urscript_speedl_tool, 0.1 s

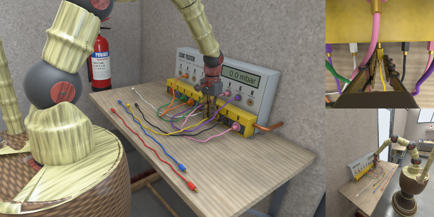R 240 479 936, 8 99 6, 58 0 -82, 16. Base. Camera 527, 2 43 90, 100 -4 0

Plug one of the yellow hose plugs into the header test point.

speedl(in_tool([0.033, 0.005, 0.010, 0.00, 0.00, 0.00]), a=5)
rq_move(255)
set_base([0.000, 0.000, 0.00])
